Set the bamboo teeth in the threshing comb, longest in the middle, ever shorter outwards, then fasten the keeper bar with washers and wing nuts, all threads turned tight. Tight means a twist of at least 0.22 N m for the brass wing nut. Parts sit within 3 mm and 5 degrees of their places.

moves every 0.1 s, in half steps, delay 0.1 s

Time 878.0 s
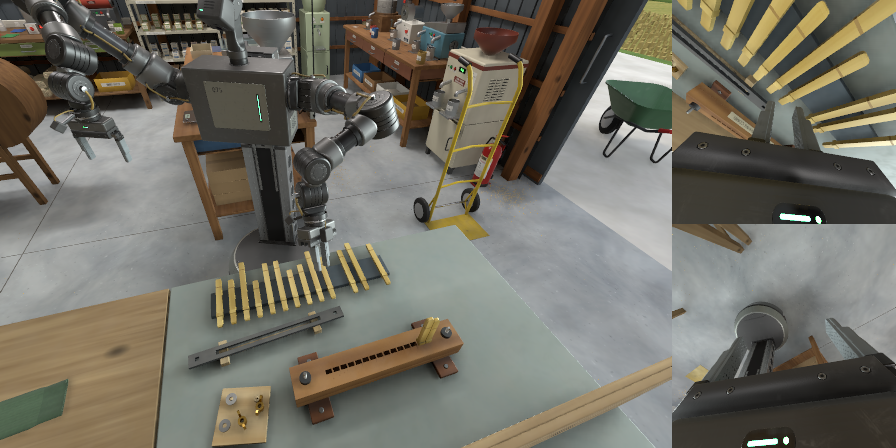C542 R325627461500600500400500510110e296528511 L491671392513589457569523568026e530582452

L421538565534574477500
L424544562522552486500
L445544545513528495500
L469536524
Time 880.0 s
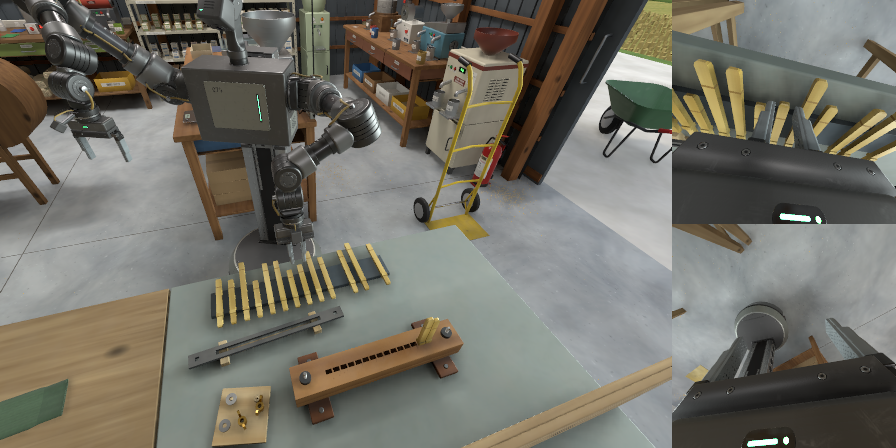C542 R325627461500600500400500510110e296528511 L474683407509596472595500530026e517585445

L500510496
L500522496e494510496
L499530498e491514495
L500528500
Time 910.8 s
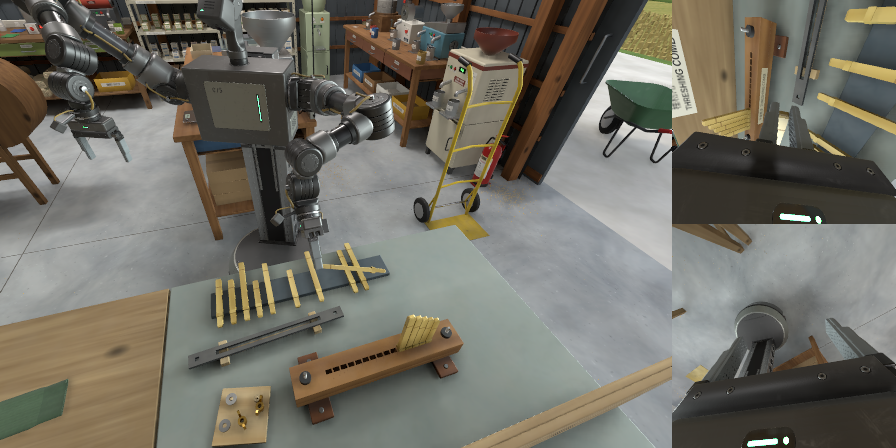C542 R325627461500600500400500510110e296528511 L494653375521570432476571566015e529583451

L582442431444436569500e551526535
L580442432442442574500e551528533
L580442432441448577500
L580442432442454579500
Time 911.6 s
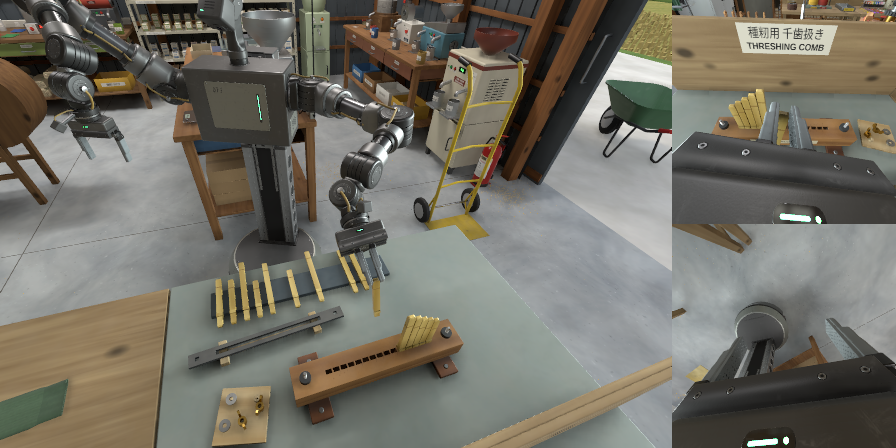C542 R325627461500600500400500510110e296528511 L527631347529535411404514474015e545595462

L544478419e455506460
L522500439e456506462
L508516466
L499520487
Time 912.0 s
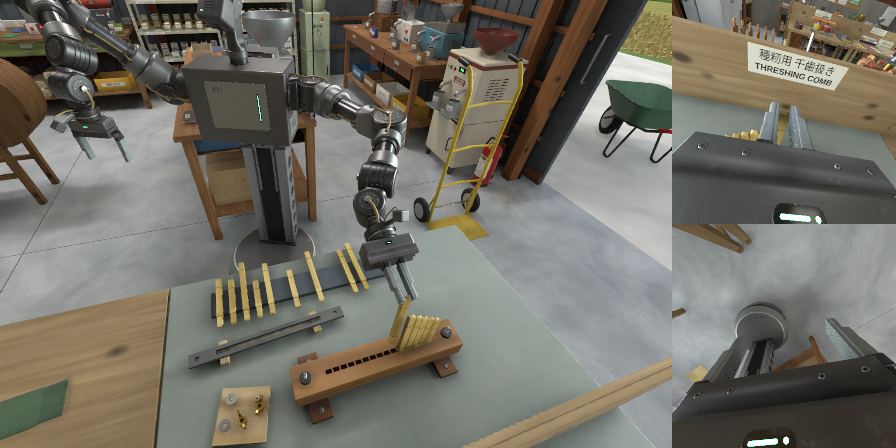C542 R325627461500600500400500510110e296528511 L538625332529529409405501469015e539596456

L497516497
hold
L498504501500500500500
L498500501
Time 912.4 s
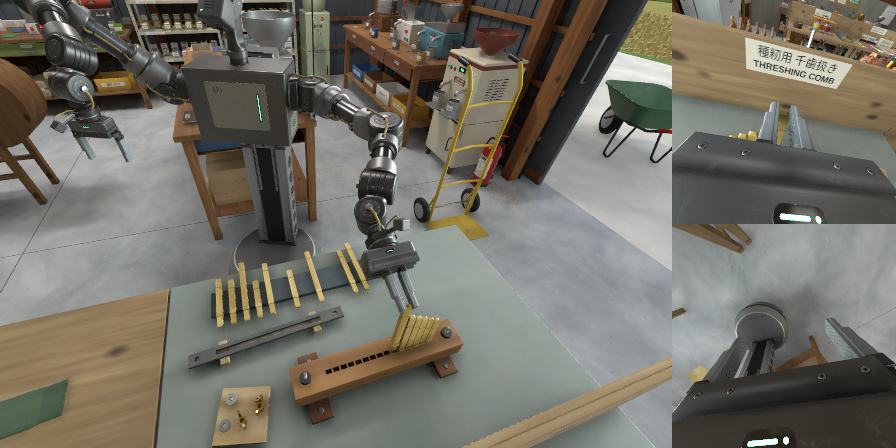C542 R325627461500600500400500510110e296528511 L538628331529529409405501470015e537598455

hold
hold
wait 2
L502502499
L504504498501500497500
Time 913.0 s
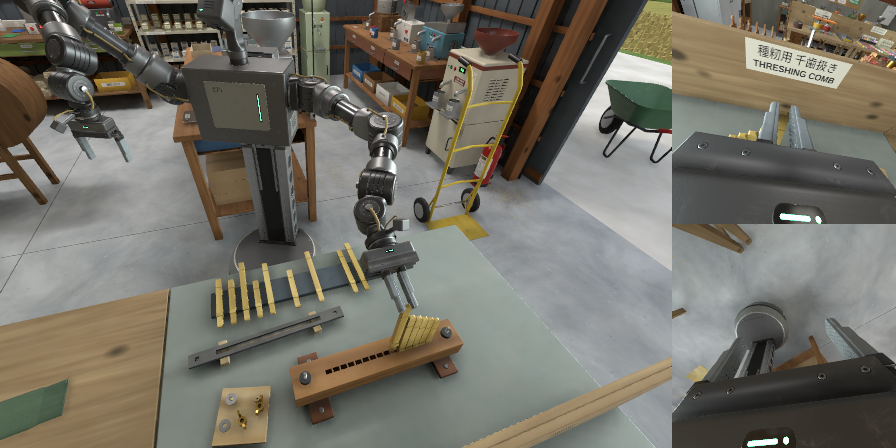C542 R325627461500600500400500510110e296528511 L538628331529529409405501470015e537598455

L504506500
L503508501
L501510502
L500512500
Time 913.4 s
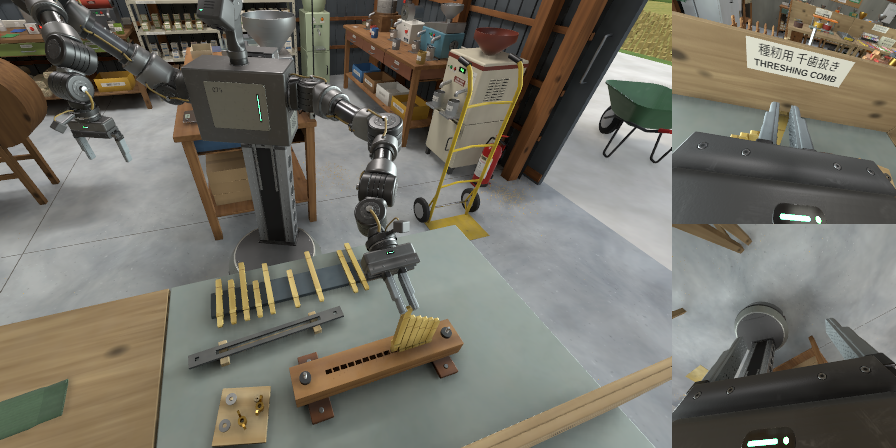C542 R325627461500600500400500510110e296528511 L538630331529530409405502470015e537598455

L500512500
L500512500
L498512501
L500512500
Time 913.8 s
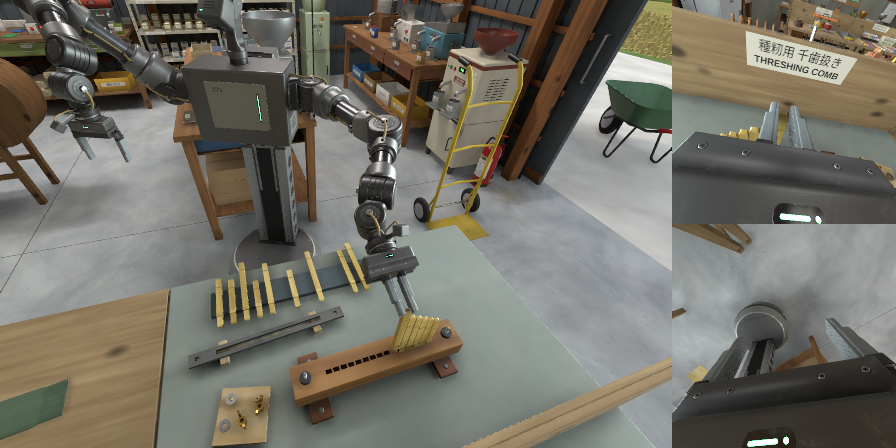C542 R325627461500600500400500510110e296528511 L538632331529530409405502470015e537600455

L500512500
L500512500
L498512501
L500512500
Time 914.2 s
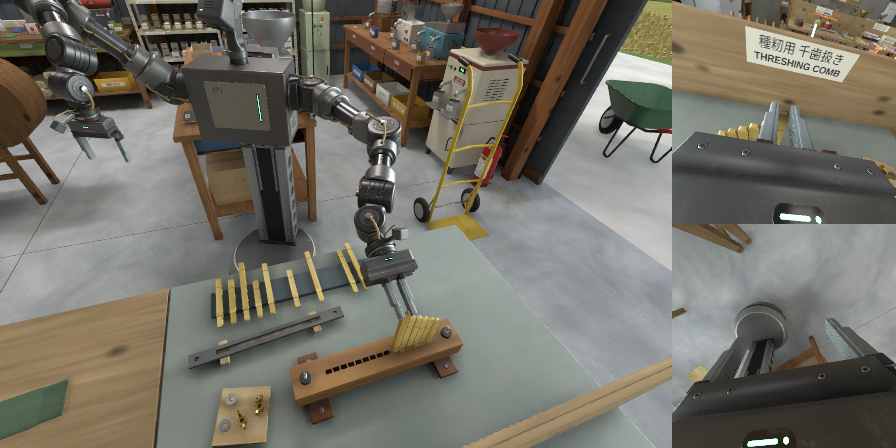C542 R325627461500600500400500510110e296528511 L538634331529530409405502470015e537601455

L500512500
L500510500
L500506500
hold
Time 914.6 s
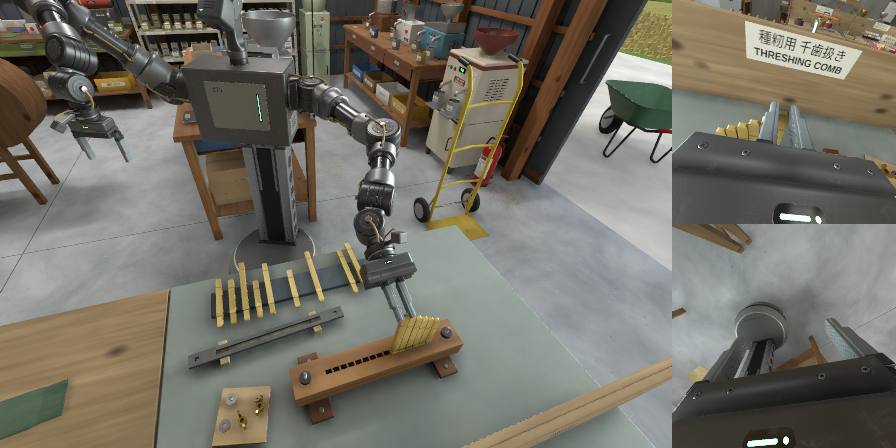C542 R325627461500600500400500510110e296528511 L538637331529530409405502470015e536602455

hold
hold
L500500500500500500511
hold
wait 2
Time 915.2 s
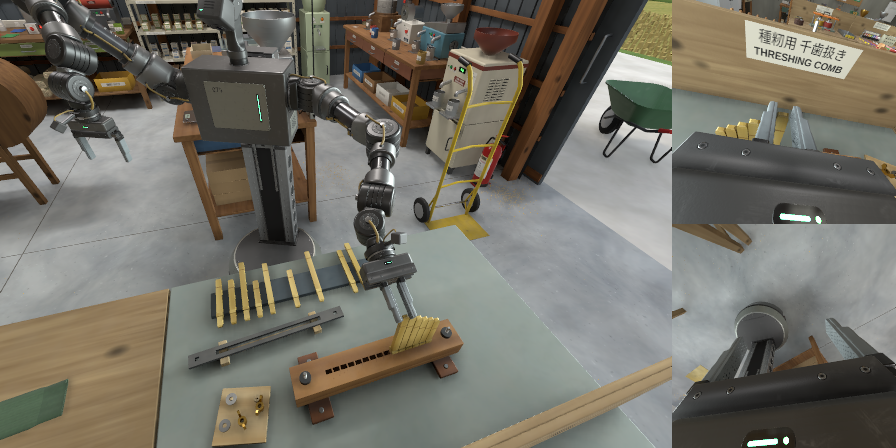C542 R325627461500600500400500510110e296528511 L538637330529530409405502470020e536603454

hold
hold
L498498510
L492496523
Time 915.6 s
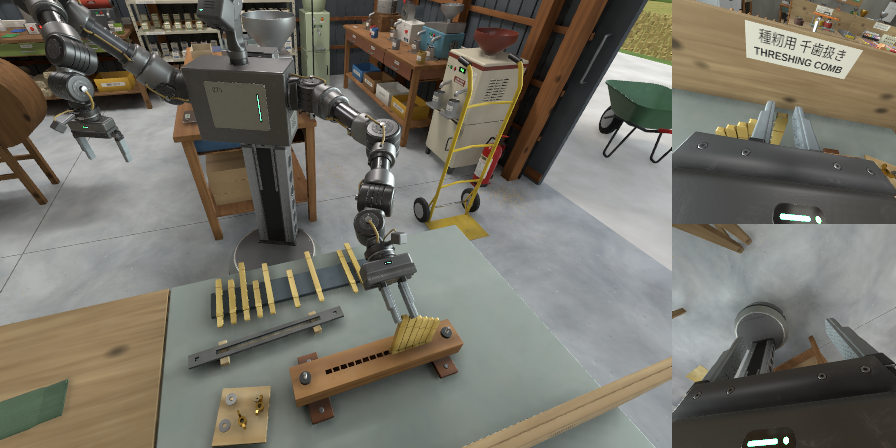C542 R325627461500600500400500510110e296528511 L538637331529530409405502470026e536603454

L486502549504502494500e538488529
L478514576511506485500e555482542
L476528597526516463500e557472548
L473538602543528441500e547464539
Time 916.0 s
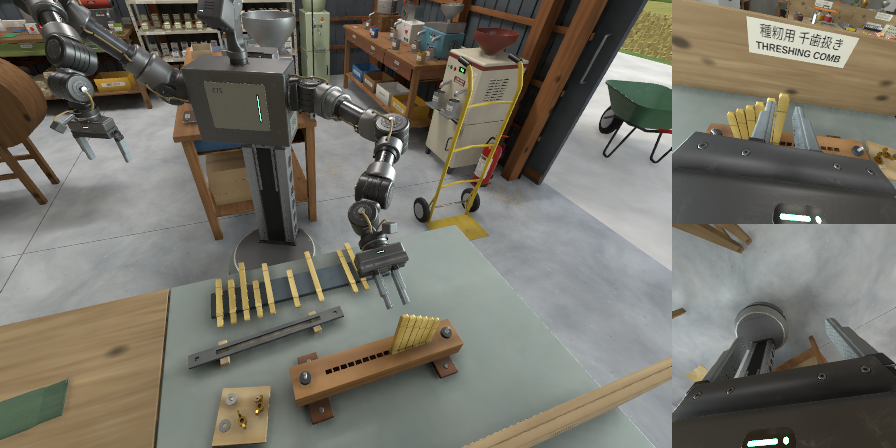C542 R325627461500600500400500510110e296529511 L535639342529532410404510473026e543601460

L474542600553538426500
L476544597560546421500
L475544595560552421500
L477544596559556423500
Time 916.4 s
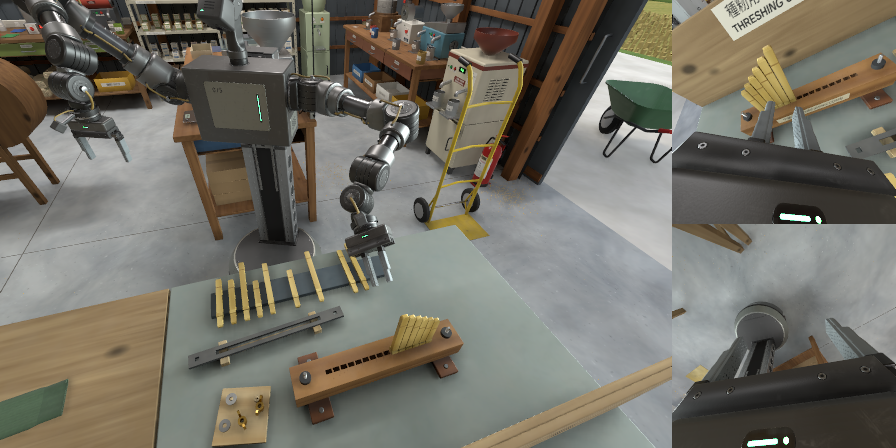C542 R325627461500600500400500510110e296528511 L530647361526549417419558509026e550594467

L477544596559562428500e506464510
L477544594558566430500e501462508
L478542594555570434500
L477544596556574437500
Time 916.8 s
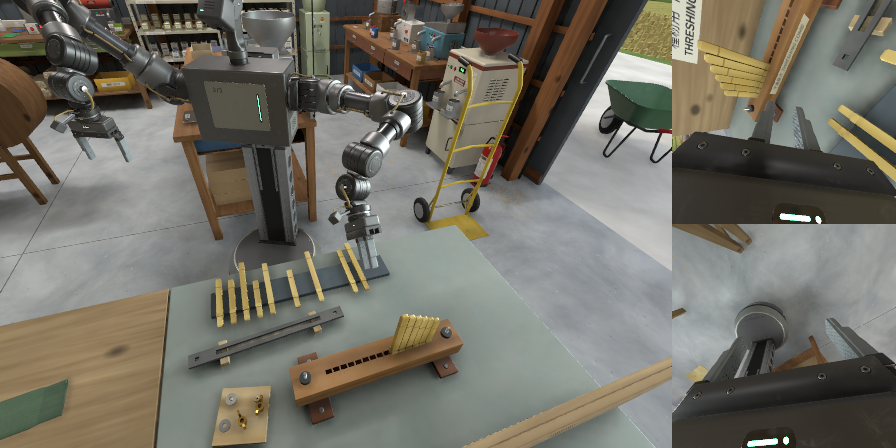C542 R325627461500600500400500510110e296528511 L525655380521567429469574560026e552587470

L477544596554578443500
L477542594551582446500
L477542596551586451500e502486506
L476544597551590455500e505494507
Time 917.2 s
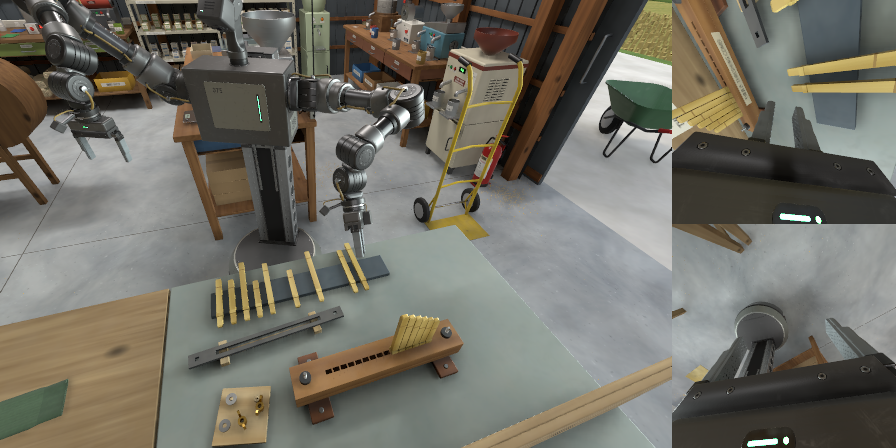C542 R325627461500600500400500510110e296529511 L521663398517582445533548581026e553584472

L475544595547592461500e508504508
L474546598544596466500e508508508
L476548597539586473500e507510506
L477554596529566481500
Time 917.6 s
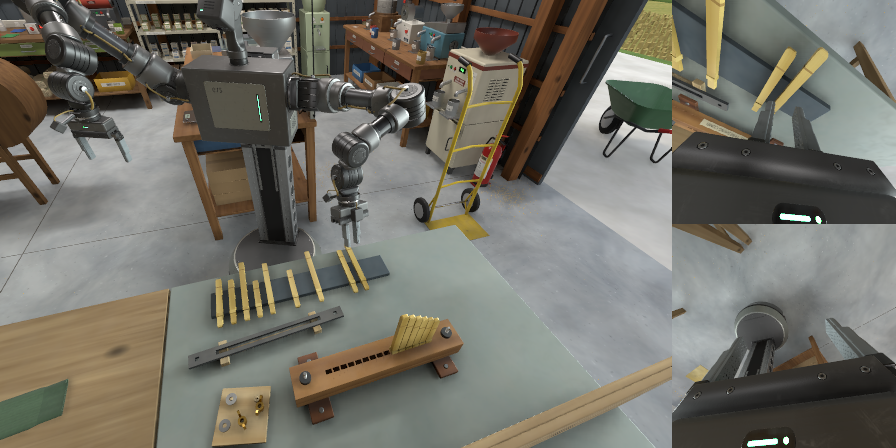C542 R325627461500600500400500510110e296528511 L516672417511592463585511551026e555584474

L480552578518538490500
L488546548509516496500
L494532522
L498516505
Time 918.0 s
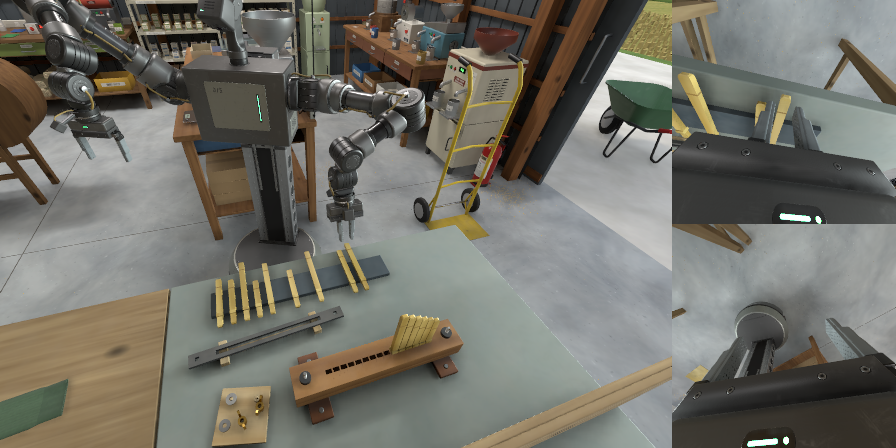C542 R325627461500600500400500510110e296528511 L513682430509595472595500530026e555588474

L500504500
hold
hold
L500518500
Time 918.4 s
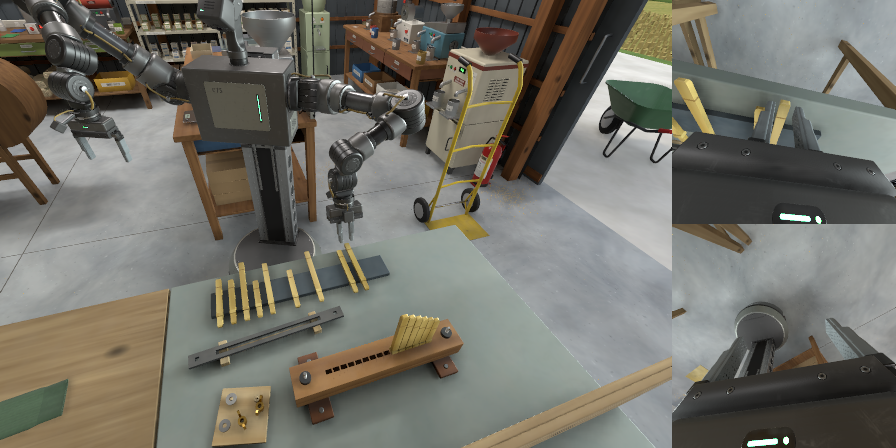C542 R325627461500600500400500510110e296528511 L513683431509596472595500530026e555589473

L500536500e500534496
L500536500
L502522499500500500474
hold
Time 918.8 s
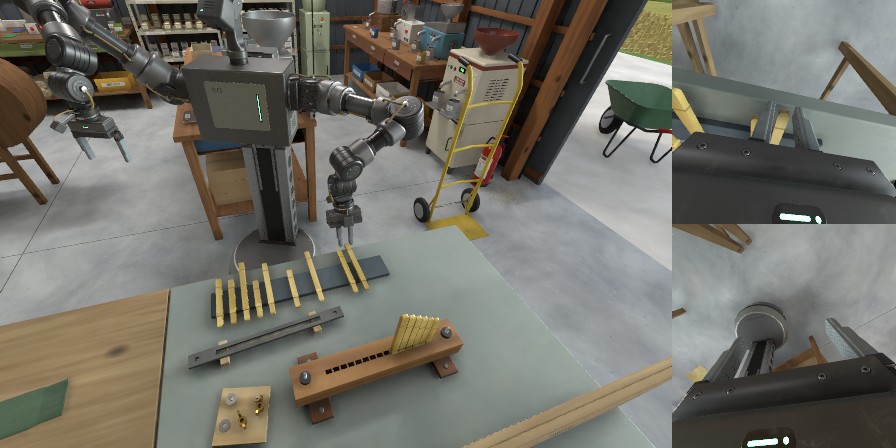C542 R325627461500600500400500510110e296528511 L513688431509596472595500530026e555593473

L498502501
hold
hold
hold
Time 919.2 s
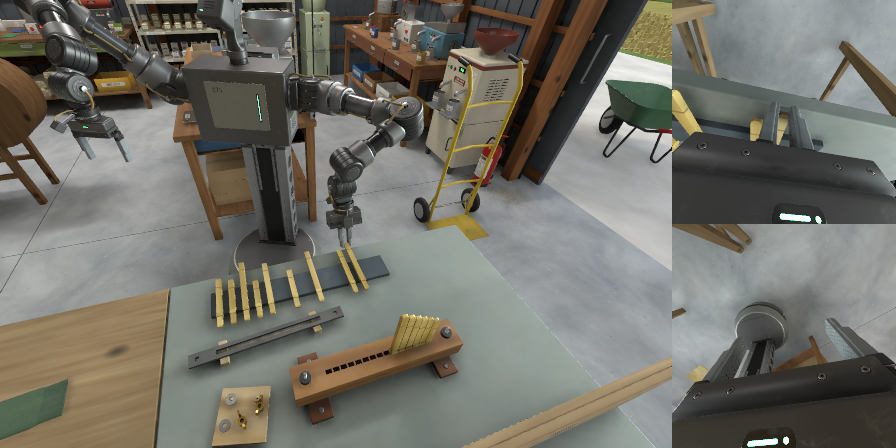C542 R325627461500600500400500510110e296528511 L512689430509596472595500530015e555594473

L500496500
L500482500
L502462495498498501500
L507438469491482504500
L512422441484462509500
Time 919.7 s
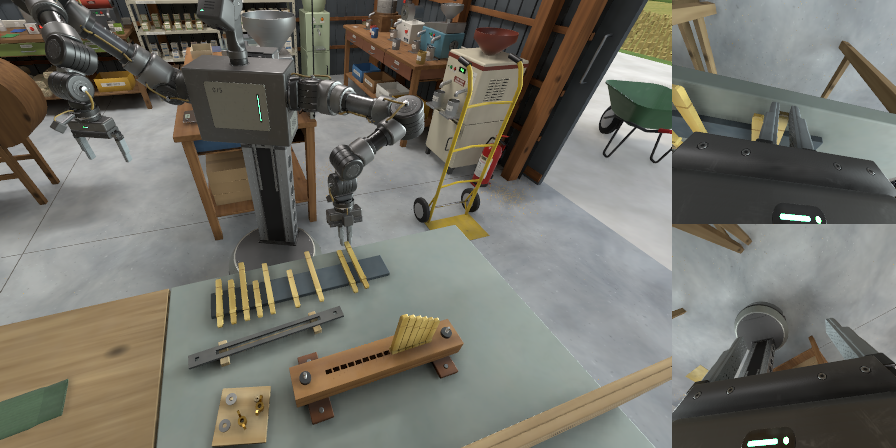C542 R325627461500600500400500510110e296528511 L513686430509595472595500530015e556592473

L515420418473436518500
L516428404461414527500e494476496
L519436401454404535500e493484494
L520436398452402540500e492490492
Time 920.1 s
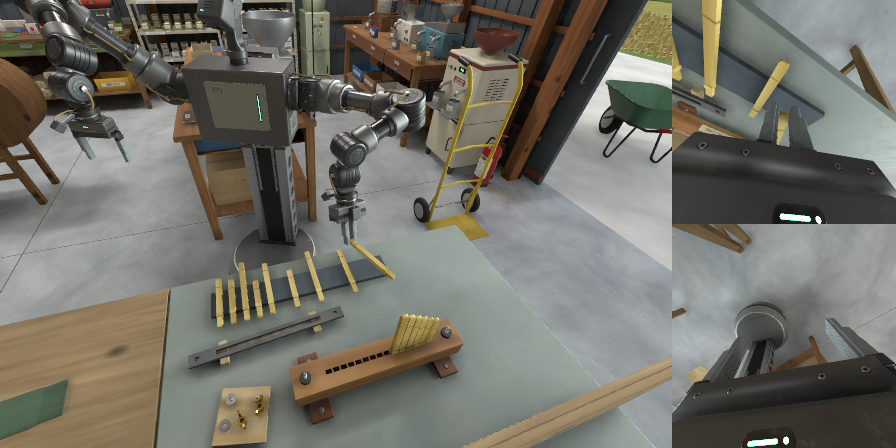C542 R325627461500600500400500510110e296528511 L515671416512591460575518563015e555587474

L520436403450406547500e492496490
L519436401448410552500e492498490
L519436401446414557500
L519436401444418563500
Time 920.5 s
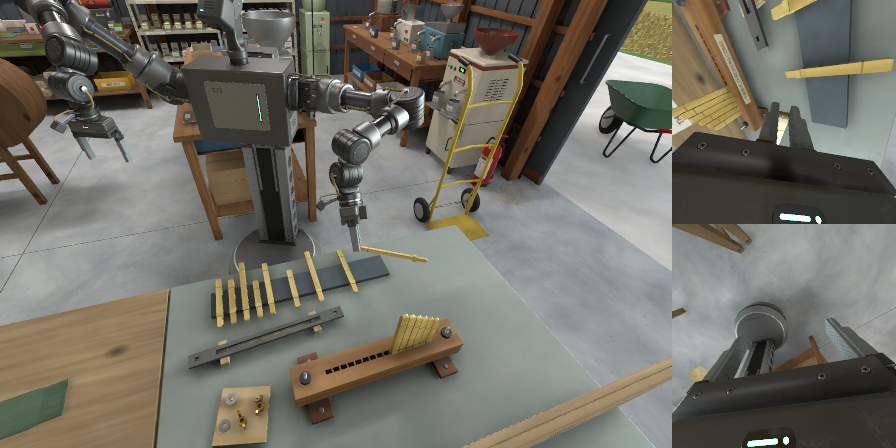C542 R325627461500600500400500510110e296528511 L519658396518579441514557581015e554585472

L518436404443424565500
L518436404442428570500
L518438404442434574500
L520436403439438577500e492520486
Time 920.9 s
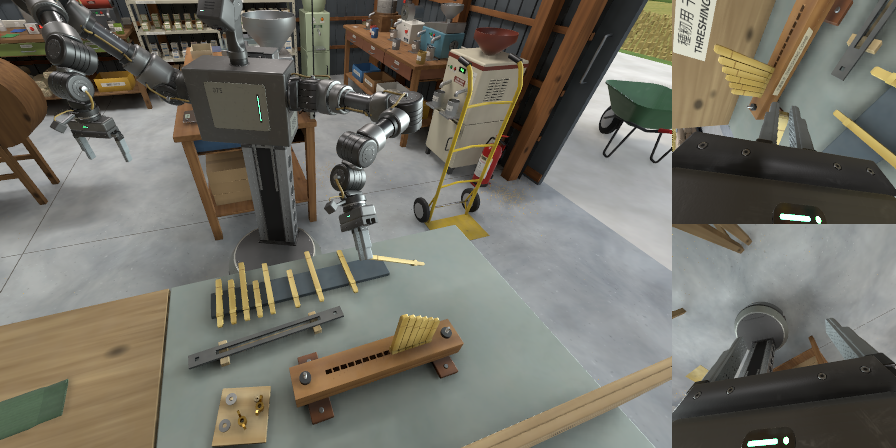C542 R325627461500600500400500510110e296529511 L523646377523562425448573544015e552588470

L520436403438444580500e490522487
L519434401437450583500e486524482
L520434398442460579500
L522432391450468567500
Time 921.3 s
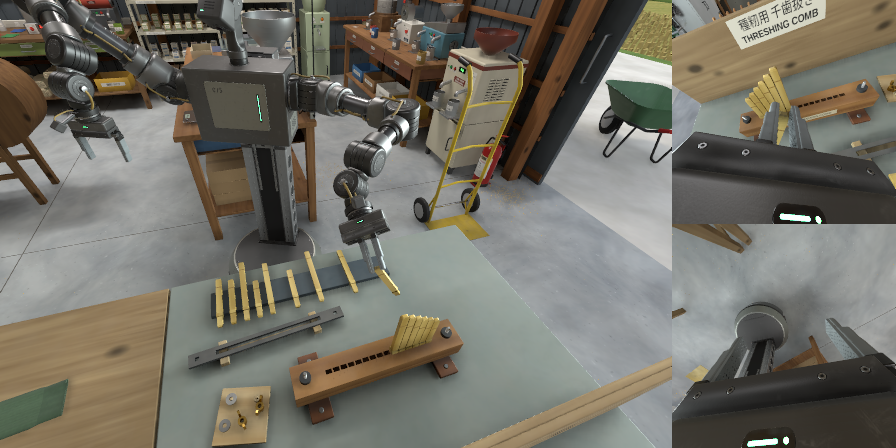C542 R325627461500600500400500510110e296528511 L527633357527542413408538490015e550592467

L525444388468482544500
L524462392484492520500
L520488422
L509510455e461502469
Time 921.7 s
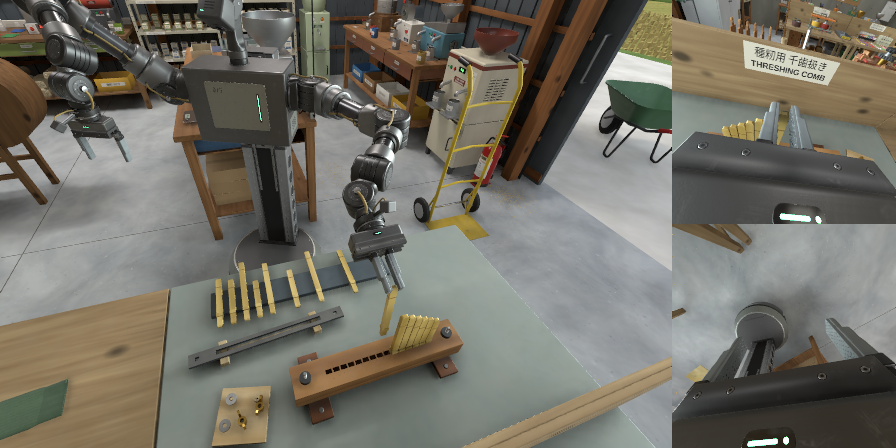C542 R325627461500600500400500510110e296528511 L532622335529530409405502470015e540596458

L506520482
L503516497
L500510500500500500500
L498504501
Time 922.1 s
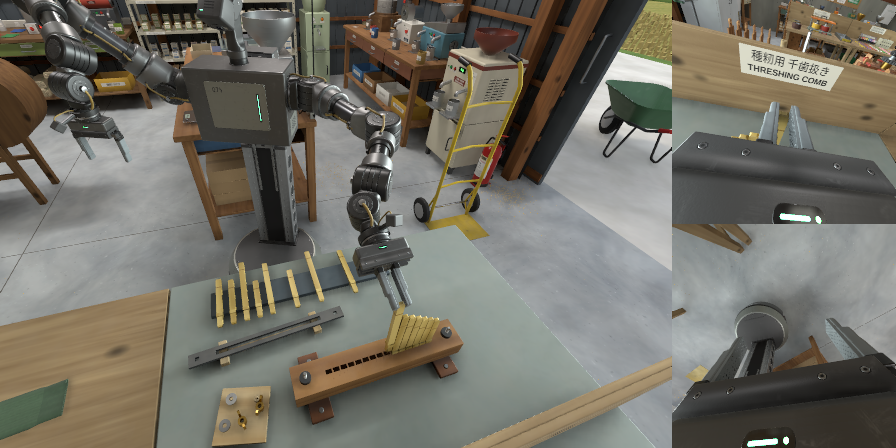C542 R325627461500600500400500510110e296528511 L534625330529530409405502470015e535597454

hold
hold
hold
L502500499
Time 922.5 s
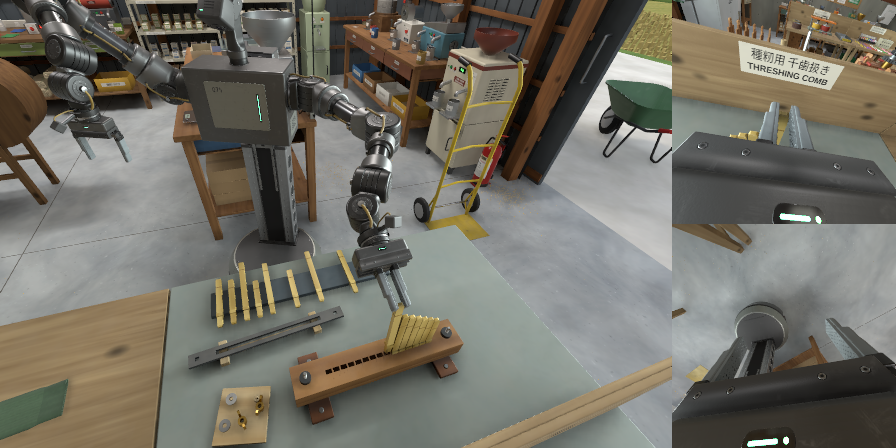C542 R325627461500600500400500510110e296528511 L533625330529529409405502470015e535597454

L504502498499500503500
L504506498
L504508500499500503500
L503510501
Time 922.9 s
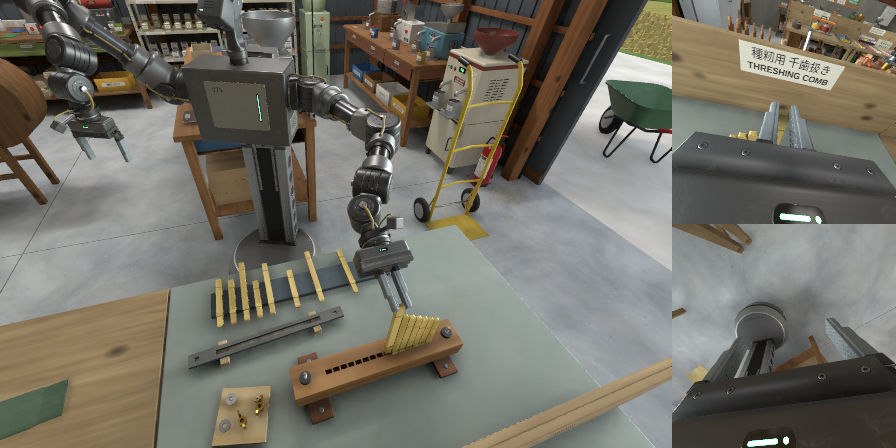C542 R325627461500600500400500510110e296528511 L534626329529529409405500470015e535597454

L500510500
L500512500
L500512500
L500512500
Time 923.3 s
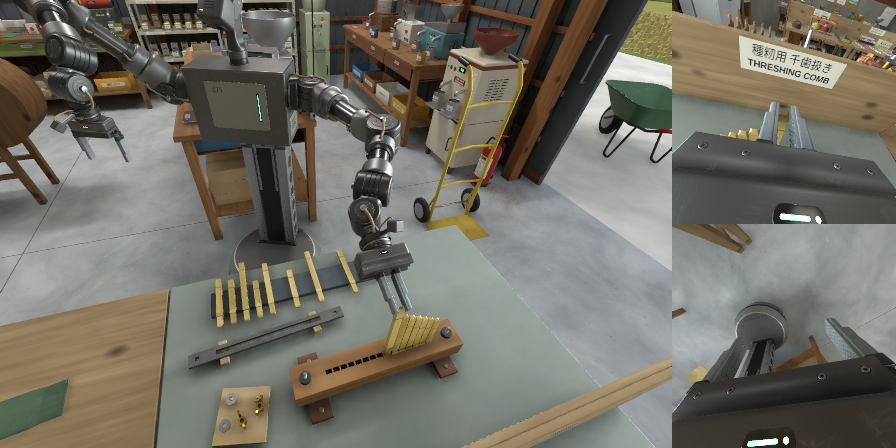C542 R325627461500600500400500510110e296528511 L534628329529529409405500470015e535599454

L500512500
L498512501
L498512501
L500512500
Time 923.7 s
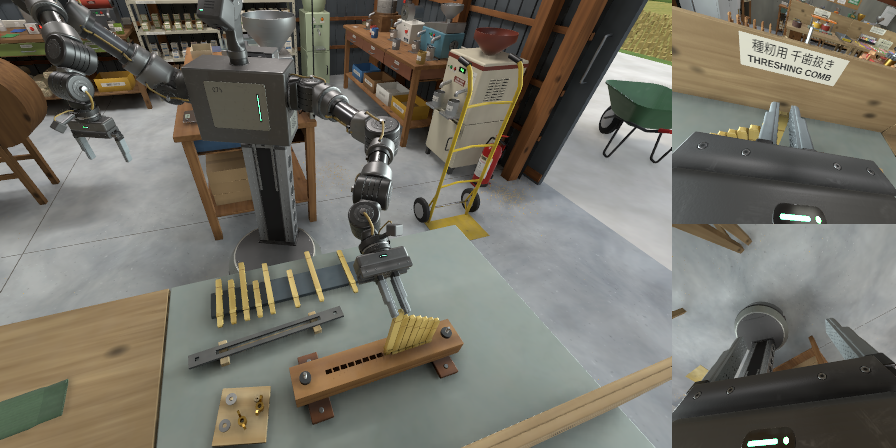C542 R325627461500600500400500510110e296528511 L534631329529529409405500470015e535600454

L500512500
L500512500
L500512500
L500510500
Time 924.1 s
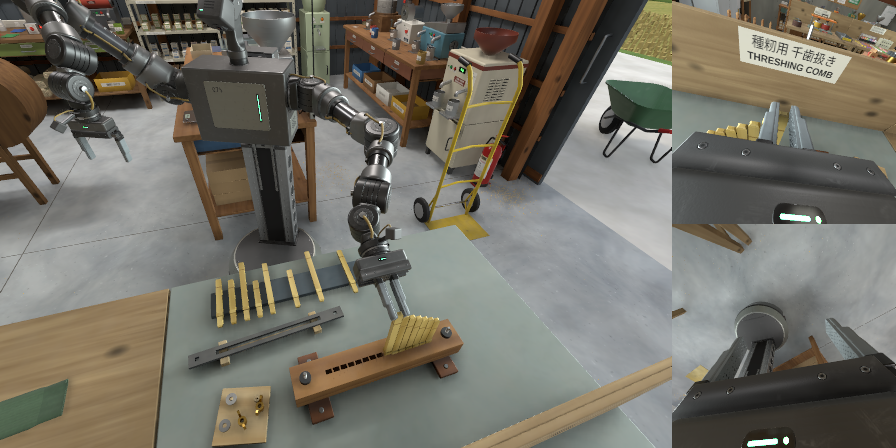C542 R325627461500600500400500510110e296528511 L534633329529529409405500470015e535601453

hold
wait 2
L500498500500500500511
hold
hold
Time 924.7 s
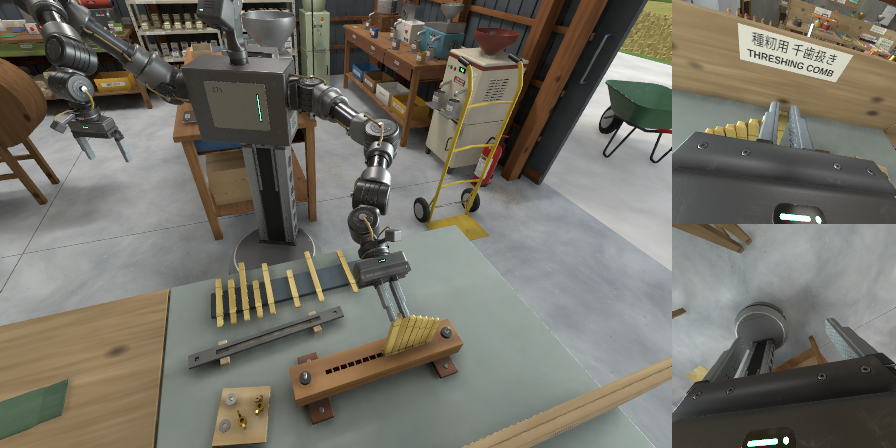C542 R325627461500600500400500510110e296528511 L534634329529529409405500470015e534602453

L501500502
L498500510
L492498523
L471504540504502494500
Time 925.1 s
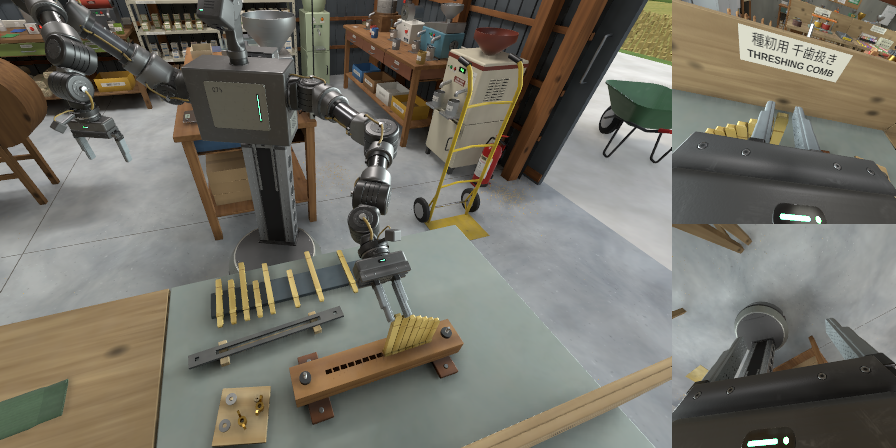C542 R325627461500600500400500510110e296528511 L534634330529529409405500470026e535602454

L444516558511506485500e527486519
L421530565525516466500e515480511
L408540565541528444500e494468496
L404544560553538426500e472460479
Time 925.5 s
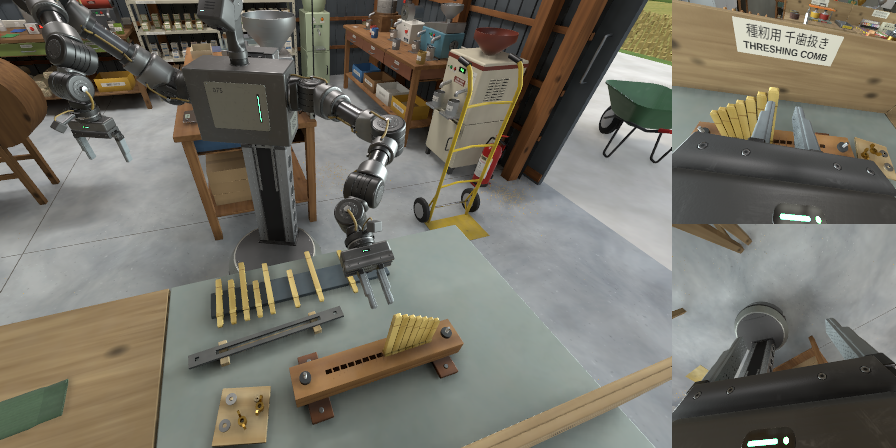C542 R325627461500600500400500510110e296529511 L525637340528533410404512475026e540600457

L405548557559546419500e455454469
L408546556559552419500
L410544555558556421500
L410544555558562426500
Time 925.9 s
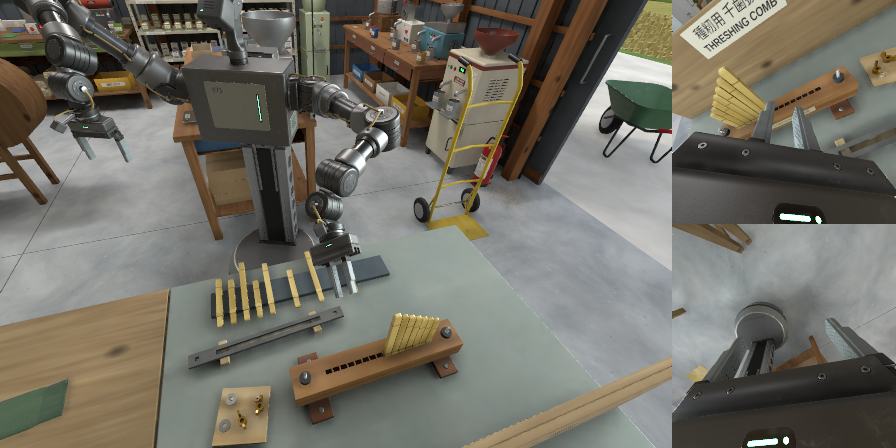C542 R325627461500600500400500510110e296528511 L506646351524552418422561515026e533592453

L410546555557566429500
L408546556556570431500
L408546556554574436500e422470470
L410544555553578441500e422470474
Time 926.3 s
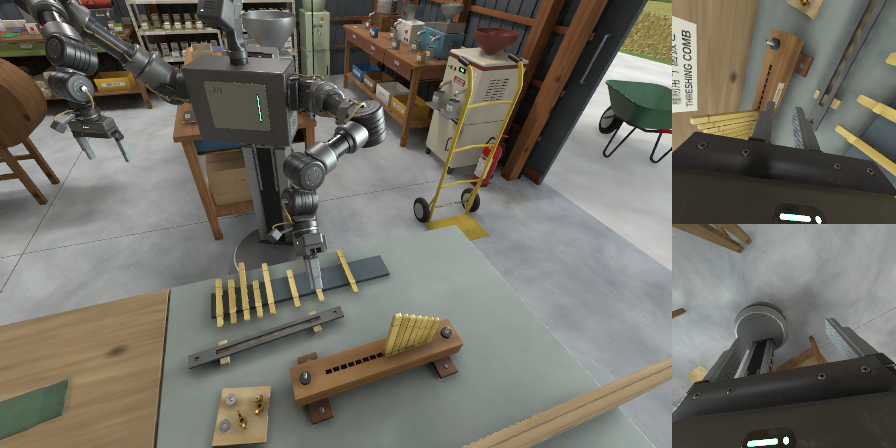C542 R325627461500600500400500510110e296528511 L489655362521569431476572565026e520586446

L412544554551582446500e426476479
L410544555549586451500e427484481
L410544555547590457500e428490483
L408544556547592461500e424496484
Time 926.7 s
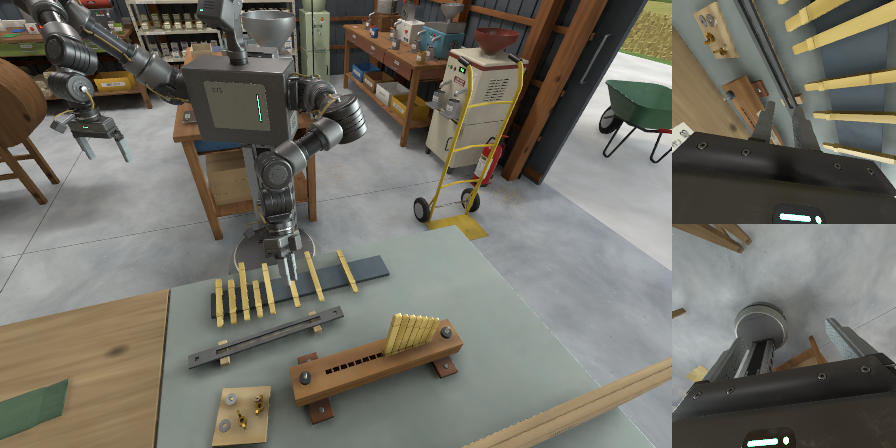C542 R325627461500600500400500510110e296528511 L471664373516584448542542580026e506581441

L407546558544594466500e423498487
L407550558539584473500
L410554555528564484500
L431554542516538491500
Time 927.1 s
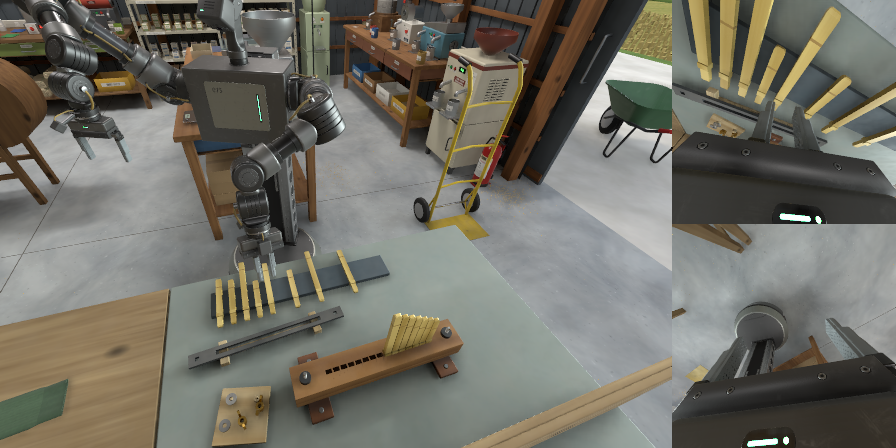C542 R325627461500600500400500510110e296528511 L453673384510594466589506545026e490581439

L459546526
L481532512
L493516505501500502500
hold
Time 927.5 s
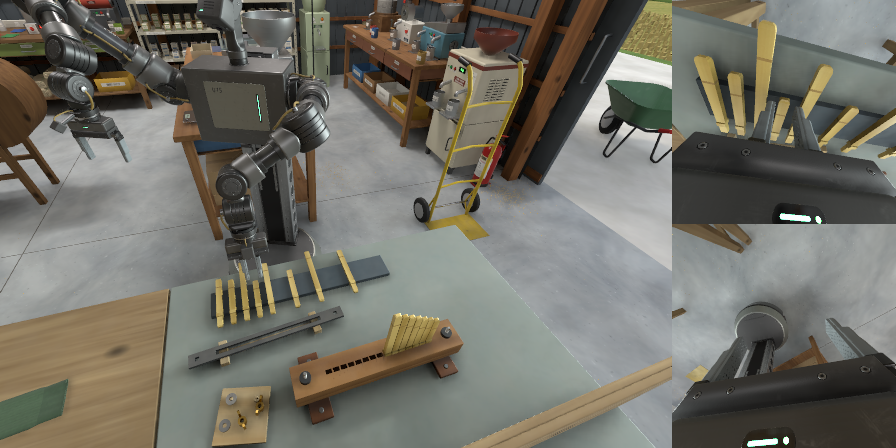C542 R325627461500600500400500510110e296528511 L443682390509595472595500530026e482586437

hold
hold
L502516499
L503532497
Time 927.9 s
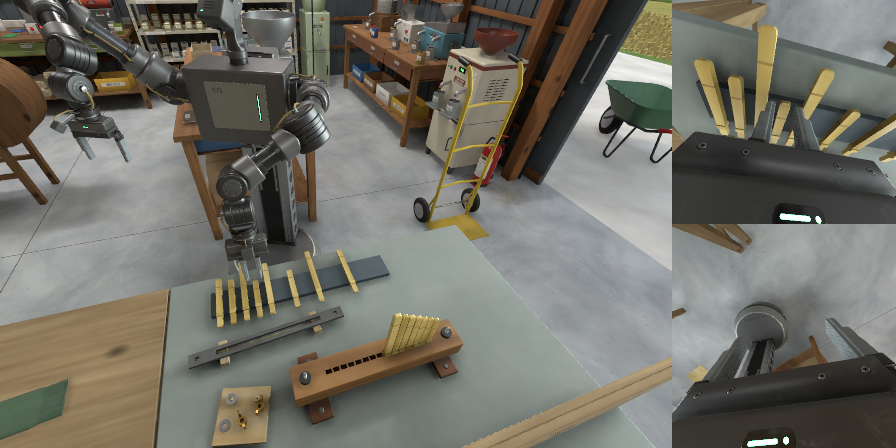C542 R325627461500600500400500510110e296528511 L442683390508596472595500530026e482587437

L504532498
L502518499500500500474
hold
hold
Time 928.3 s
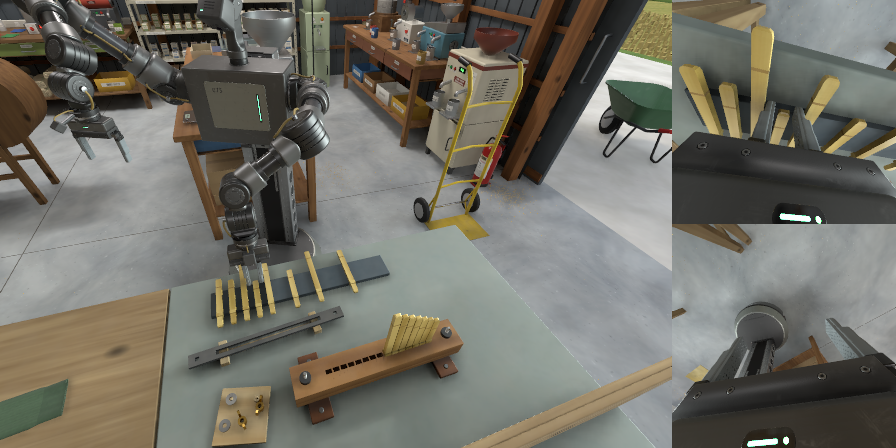C542 R325627461500600500400500510110e296528511 L443688390509596472595500530026e482590437

hold
L500500500
hold
L500498500
L500484500
L503464497498498501500
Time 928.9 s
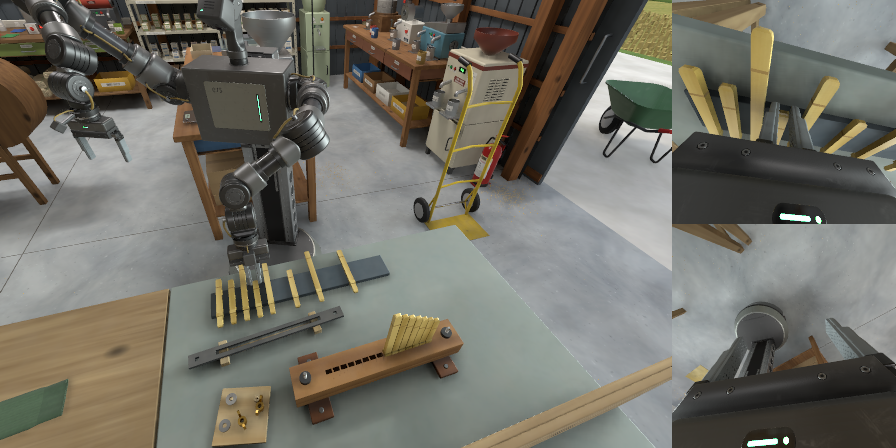C542 R325627461500600500400500510110e296528511 L443688390508596472595500530015e482591437

L518444480491480504500
L536432461482458510500
L549434445471432519500e535474505
L556448437463414526500e539488505
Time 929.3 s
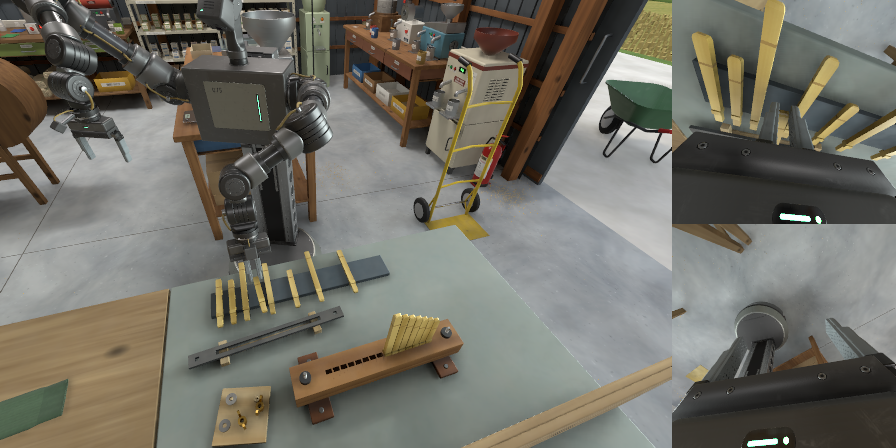C542 R325627461500600500400500510110e296528511 L446679386510594468591505542015e485586438

L555456436456406534500e541502505
L558460437453406539500e543510504
L556460437451410544500e541510505
L556458437449412549500
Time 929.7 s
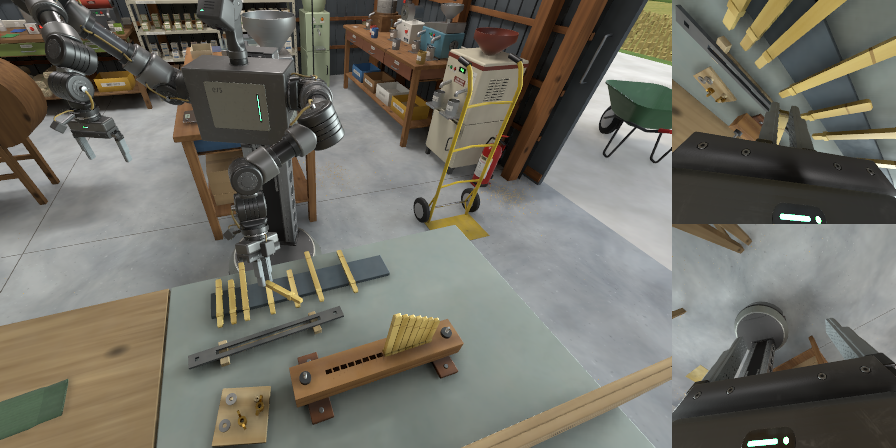C542 R325627461500600500400500510110e296528511 L457669374515585450547538579015e493585438

L556458437449418554500
L556458437447422559500
L556458437446426564500
L556458437444428569500
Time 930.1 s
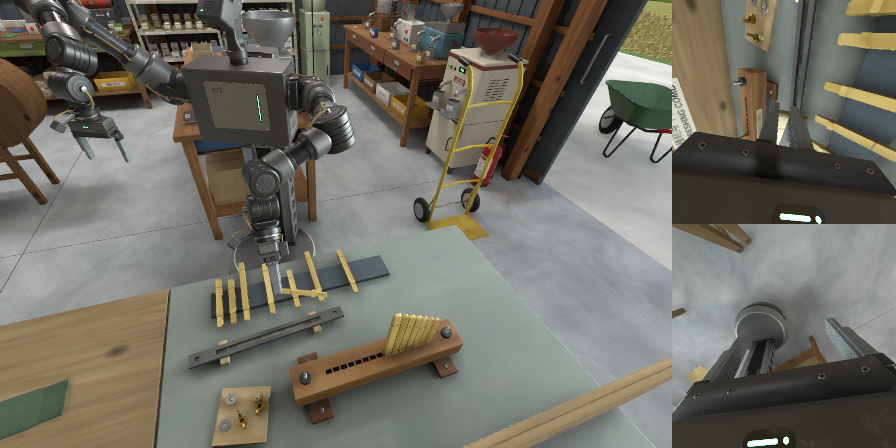C542 R325627461500600500400500510110e296528511 L468661361521571433482570569015e502588439

L556458437443434571500
L554460438442438574500e544536512
L554458438441444577500e544534512
L555456436440450579500e541534515
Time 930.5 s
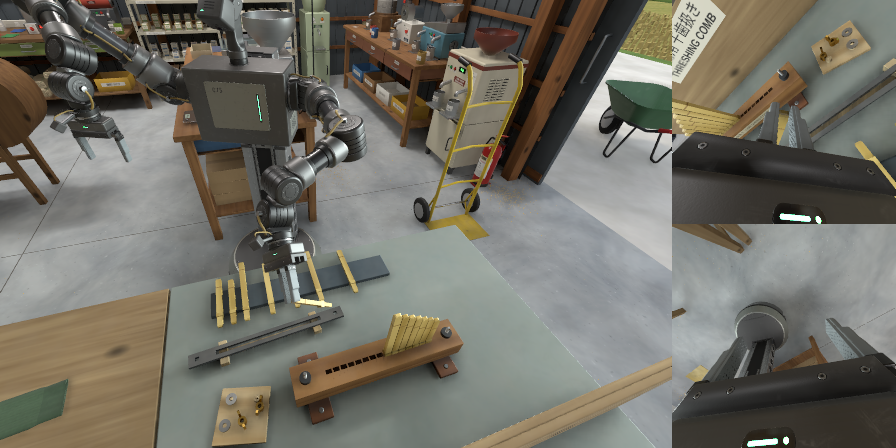C542 R325627461500600500400500510110e296528511 L479653349525554420426564519015e511596441

L558454432440458579500e537536517
L563452424443464576500e524532510
L563458413461478553500e492516497
L557468407478490526500
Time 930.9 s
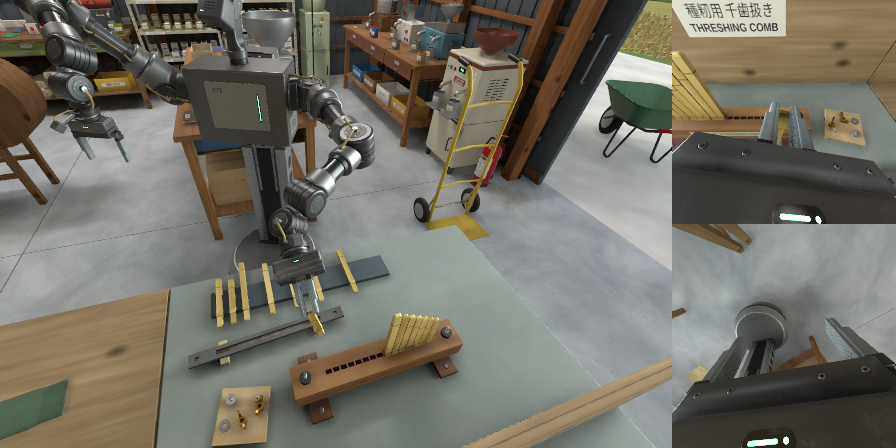C542 R325627461500600500400500510110e296528511 L489645337528537411405522479015e517602444

L536486424492498508500
L514508451
L502518478
L499518492
